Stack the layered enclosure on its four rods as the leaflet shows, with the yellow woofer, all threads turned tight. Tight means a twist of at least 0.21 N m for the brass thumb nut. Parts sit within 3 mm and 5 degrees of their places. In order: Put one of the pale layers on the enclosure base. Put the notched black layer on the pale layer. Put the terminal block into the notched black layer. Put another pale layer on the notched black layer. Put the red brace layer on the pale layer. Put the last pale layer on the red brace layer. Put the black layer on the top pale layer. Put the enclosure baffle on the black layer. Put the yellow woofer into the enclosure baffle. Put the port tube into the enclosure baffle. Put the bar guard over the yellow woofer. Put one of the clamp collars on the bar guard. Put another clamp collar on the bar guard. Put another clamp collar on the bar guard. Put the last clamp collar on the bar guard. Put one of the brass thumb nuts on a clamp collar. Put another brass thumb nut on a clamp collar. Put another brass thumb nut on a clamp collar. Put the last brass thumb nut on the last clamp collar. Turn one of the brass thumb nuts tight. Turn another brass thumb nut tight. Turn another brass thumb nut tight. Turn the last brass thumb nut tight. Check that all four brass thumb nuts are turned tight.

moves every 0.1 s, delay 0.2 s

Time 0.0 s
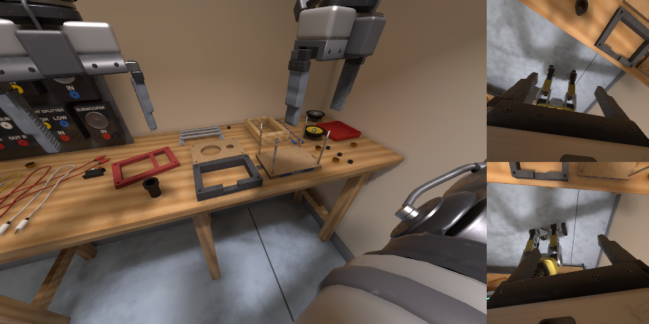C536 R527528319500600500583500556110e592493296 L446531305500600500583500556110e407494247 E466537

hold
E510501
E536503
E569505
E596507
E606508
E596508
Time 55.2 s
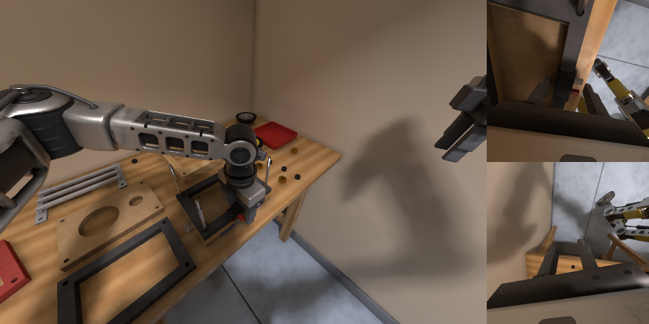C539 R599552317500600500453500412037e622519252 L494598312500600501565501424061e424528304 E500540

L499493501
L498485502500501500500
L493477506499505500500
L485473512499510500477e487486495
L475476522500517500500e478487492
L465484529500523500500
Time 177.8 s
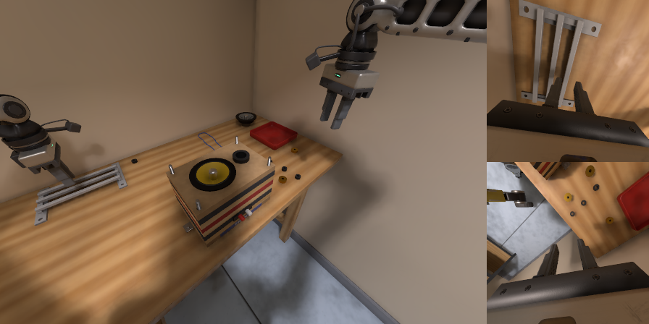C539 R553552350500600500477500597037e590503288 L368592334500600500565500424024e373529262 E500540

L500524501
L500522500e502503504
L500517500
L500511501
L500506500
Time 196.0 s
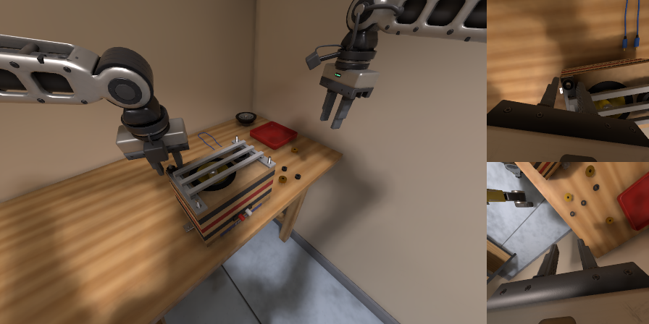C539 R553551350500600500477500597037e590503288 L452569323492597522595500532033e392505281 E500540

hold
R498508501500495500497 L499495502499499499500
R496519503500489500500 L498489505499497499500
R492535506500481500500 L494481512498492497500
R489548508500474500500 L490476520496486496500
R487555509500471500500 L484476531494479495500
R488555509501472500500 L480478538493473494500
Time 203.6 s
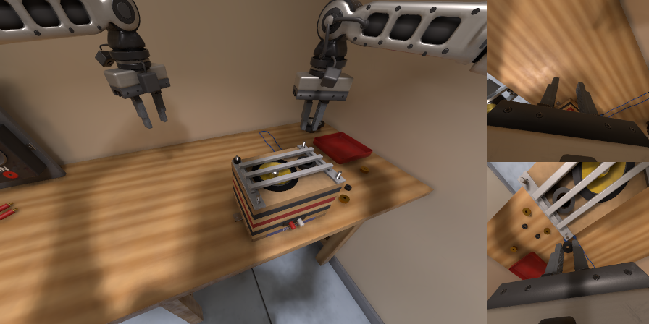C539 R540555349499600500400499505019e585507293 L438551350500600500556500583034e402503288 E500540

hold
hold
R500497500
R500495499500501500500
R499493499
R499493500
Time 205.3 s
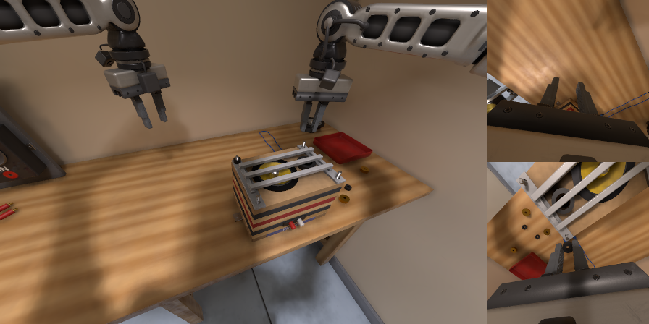C539 R539555349499600500400499506019e584507294 L438551350500600500556500583034e402503288 E500540

R468473512
R472477510
R481485507
R492493504
R498498501
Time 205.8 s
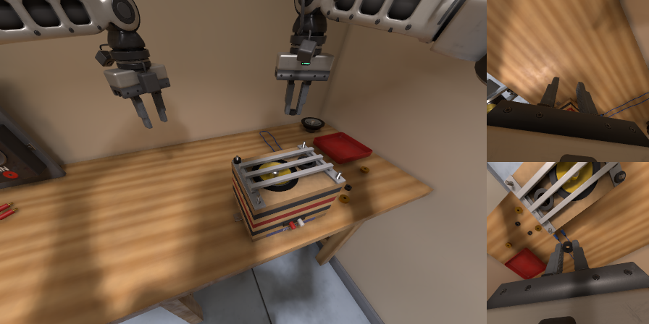C539 R526544354500600500400500505019e568503298 L438551350500600500556500583034e402503288 E500540

R500500500
hold
R501501500
R506503498
R514506495
R523512492
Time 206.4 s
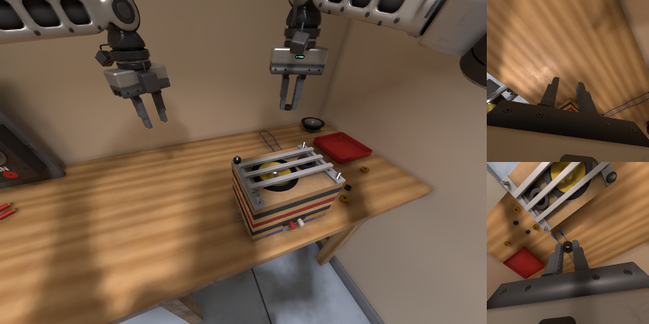C539 R526543355500600500400500505019e569503298 L438551350500600500556500583034e402503288 E500540

R529516490
R527518490
R521517492
R512515496
R504512499
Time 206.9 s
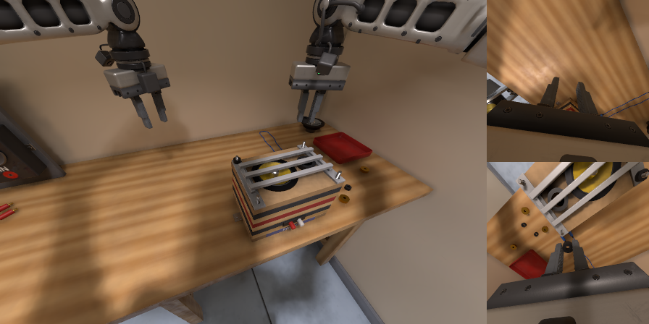C539 R539552350499600500400499505019e583506294 L438551350500600500556500583034e402503288 E500540

R501508500
R500505500
hold
hold
hold
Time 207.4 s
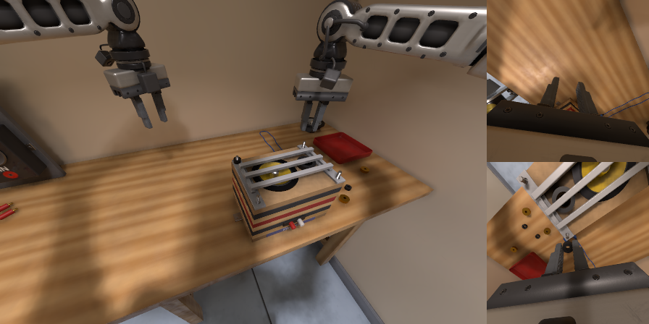C539 R540556350500600500400500505019e585508294 L438551350500600500556500583034e402503288 E500540

R500504500
R500509500
R501515501e501502500
R501518501e501504501
R500516500
R500513500
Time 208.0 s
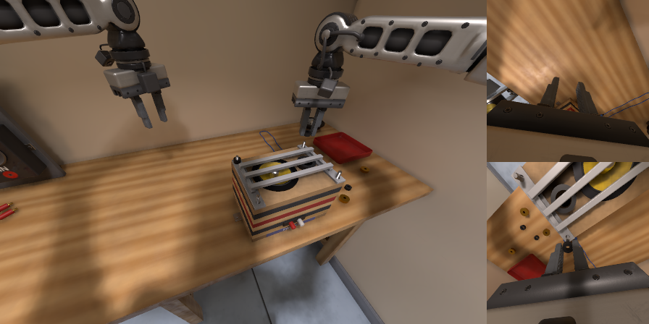C539 R540561350500600500400500505019e586509294 L438551350500600500556500583034e402503288 E500540

R500509500
R500506500
hold
hold
hold
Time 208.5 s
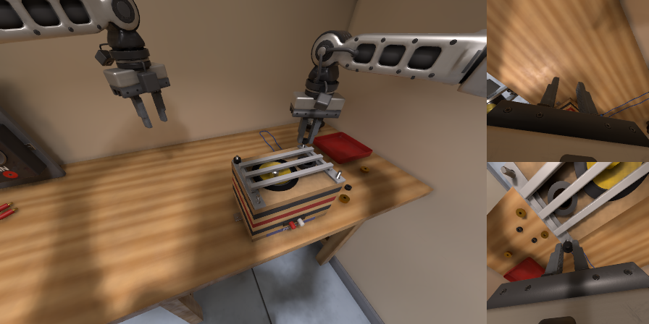C539 R540566350499600500400499505018e586511294 L438551350500600500556500583034e402503288 E500540

hold
R500501501
R500503501
R500506501
R501508500
R501507501
R500505501
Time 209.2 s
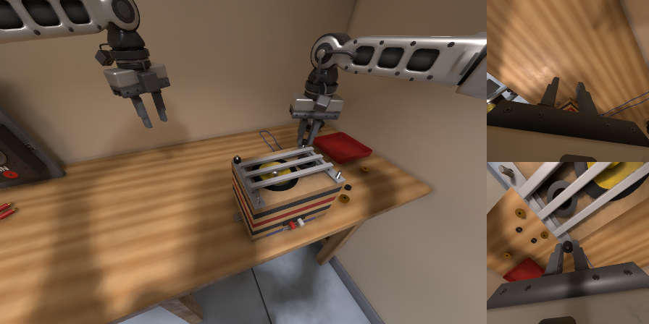C539 R540567350499600500400499505018e587512295 L438551350500600500556500583034e402503288 E500540

R500503501
hold
hold
hold
R500501501500500500515
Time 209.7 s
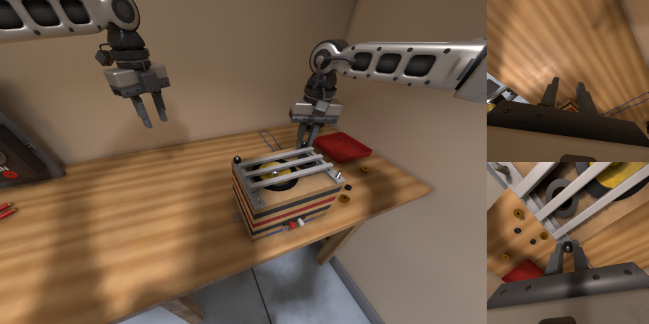C539 R540569350499600500400499505018e587513295 L438551350500600500556500583034e402503288 E500540

hold
hold
hold
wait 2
R501491499
R503482499
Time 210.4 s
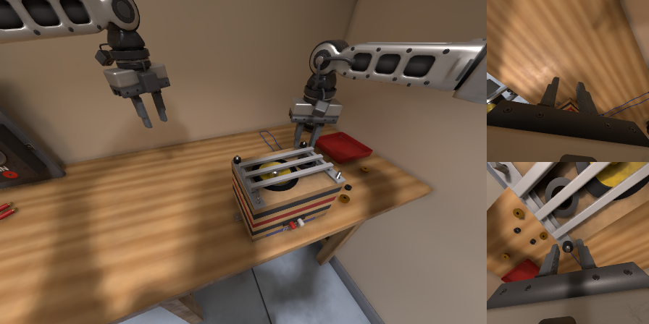C539 R540569350499600500400499505033e587513295 L438551350500600500556500583034e402503288 E500540

R513476498500502500500
R524477496500504500500
R538491494500506500500
R548509492500507500500
R553526492500507500500
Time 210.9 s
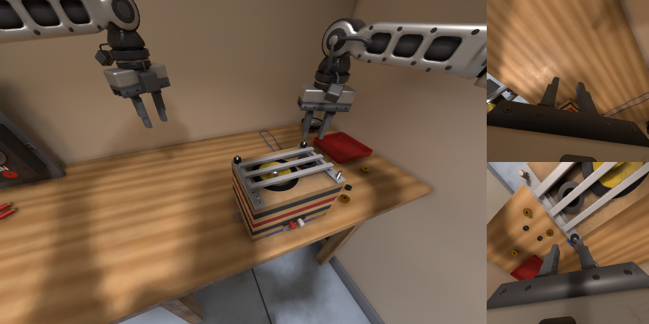C539 R548560349499600500400499509033e593510290 L438551350500600500556500583034e402503288 E500540

R552537492500507499500
R549542492500507499500e525517481
R545543492499507500500e521517482
R536540494500505500500e515516487
R525537496500504500500
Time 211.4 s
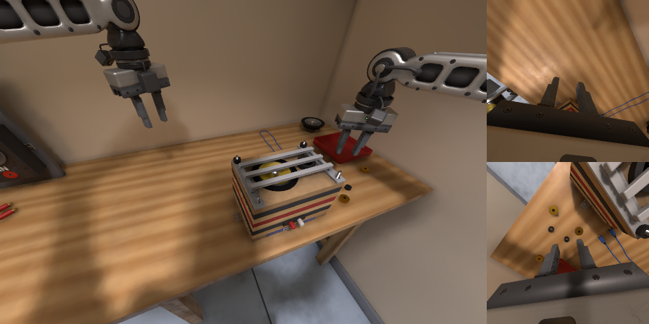C539 R575577344500600500403500523033e608519279 L438551350500600500556500583034e402503288 E500540

R513527498
R505516499
R501507500
hold
R500500500
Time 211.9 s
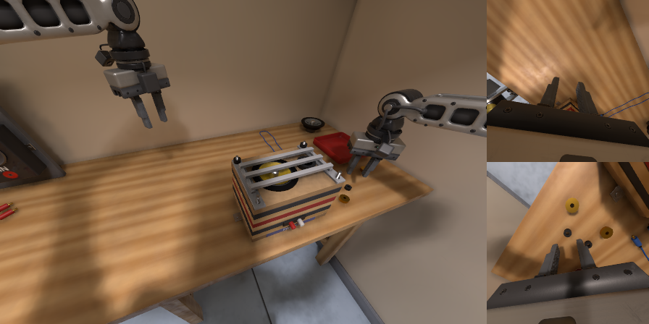C539 R585592343500600500404500528033e611524276 L438551350500600500556500583034e402503288 E500540

hold
R500500500
R499504499
R499510499
R499517498
R498522498
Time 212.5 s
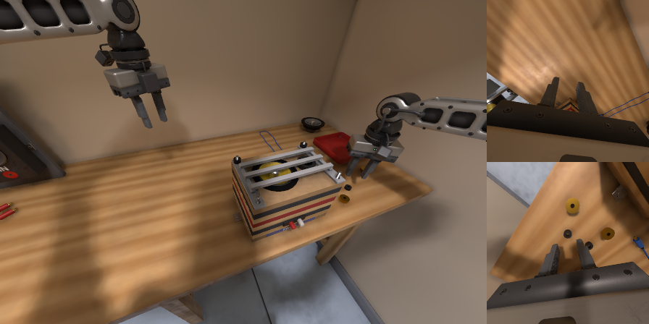C539 R585594342500600500404500528033e611525277 L438551350500600500556500583034e402503288 E500540

R499524498
R500522499
R500516500
R499511500
hold
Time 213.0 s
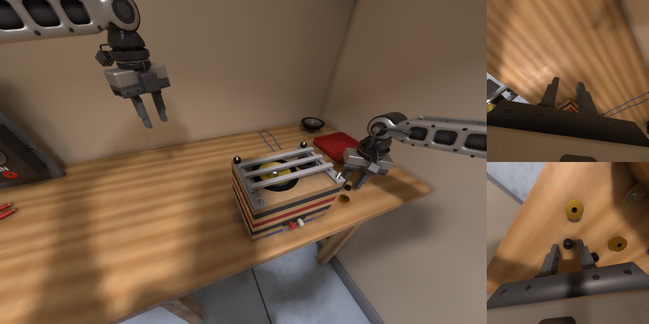C539 R584605342500600500404500528033e610529278 L438551350500600500556500583034e402503288 E500540

hold
hold
R500500500500500500467
hold
hold
hold
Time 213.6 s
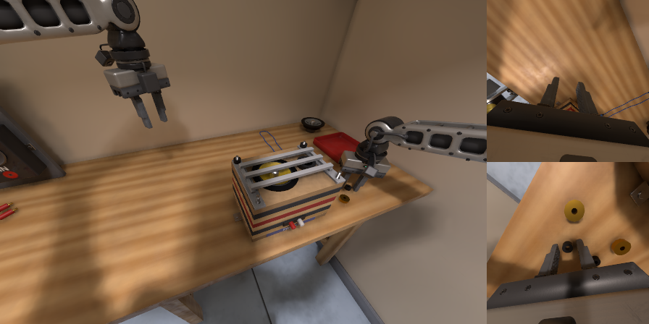C539 R584607342500600500404500528018e610530278 L438551350500600500556500583034e402503288 E500540

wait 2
R500493500
R499484499
R495471497500498500500
R490460493500495500500e503482493
R483455488500492500500
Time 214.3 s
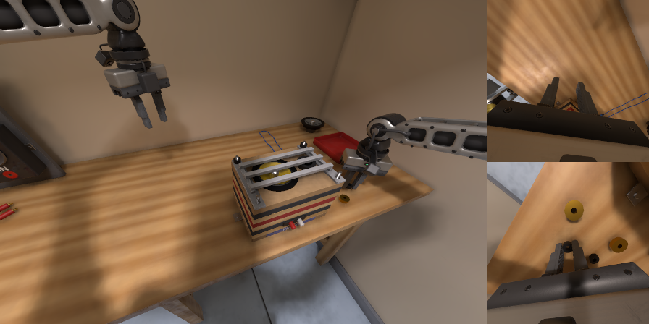C539 R584602341500600500404500527018e611528277 L438551350500600500556500583034e402503288 E500540

R477454483500490500500
R471454479499488500500
R468455477499486500500
R467456477499485500500
R467456477500486500500
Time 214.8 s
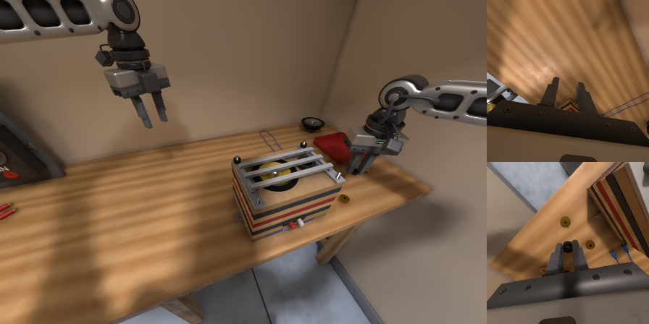C539 R572577333500600500400500509018e612518273 L438551350500600500556500583034e402503288 E500540

R469459478500487500500
R472463480499487500500e491480502
R477474484499490500500
R484486489499493500500
R491498494500496501500
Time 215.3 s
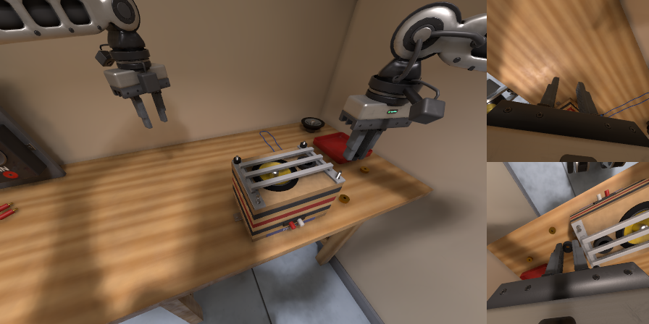C539 R555555321500600500401500483018e608509274 L438551350500600500556500583034e402503288 E500540

R497505498
R499507499
R500506500
hold
hold
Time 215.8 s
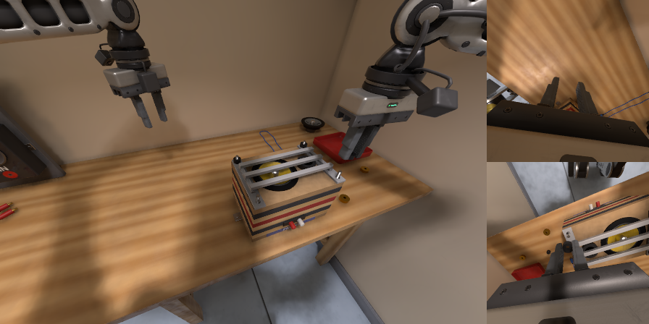C539 R552555318500600500402500479018e608509274 L438551350500600500556500583034e402503288 E500540

hold
R500504500
R499509500
R499515499
R499518499
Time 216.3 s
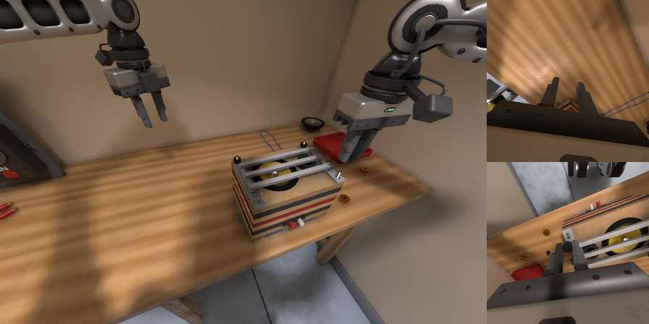C539 R552557319500600500402500479018e608509274 L438551350500600500556500583034e402503288 E500540

R500517499
R500513500
R500509500
R500506500
hold
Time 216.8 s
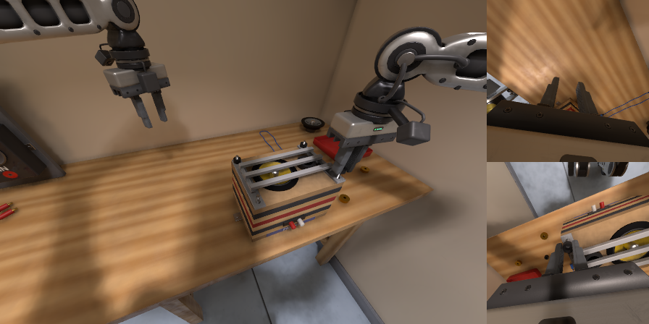C539 R552565318500600500402500479018e609513275 L438551350500600500556500583034e402503288 E500540

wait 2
R500501500
R500503500
R500506500
R500507500
R500506500
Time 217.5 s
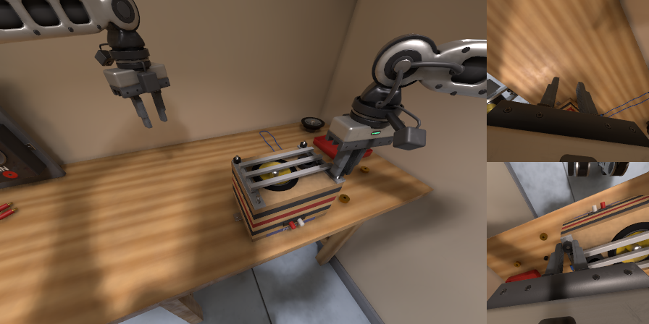C539 R552567318500600500402500479018e609514275 L438551350500600500556500583034e402503288 E500540

R500505500
hold
hold
R500501500500500500515
hold
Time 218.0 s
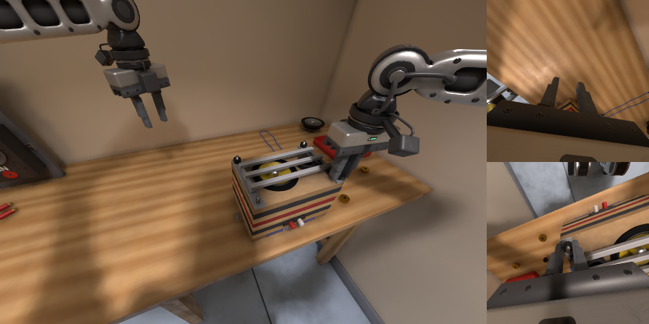C539 R552569318500600500402500479018e610514275 L438551350500600500556500583034e402503288 E500540

hold
hold
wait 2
R500493500
R501485501500501500500
R504478507500506500500
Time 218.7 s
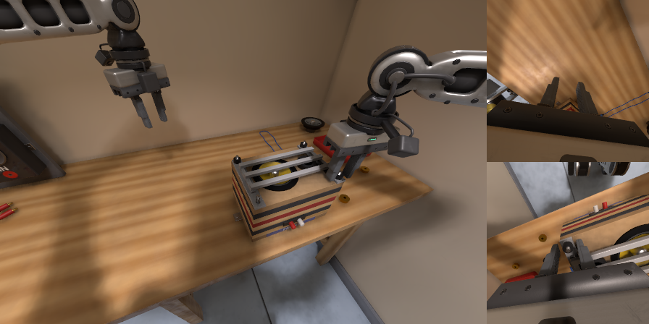C539 R552568318500600500402500479033e609514275 L438551350500600500556500583034e402503288 E500540

R508475513500513500500e496488500
R514483522499522500500
R520496530499529500500
R524512536500535500500
R526524539500538499500
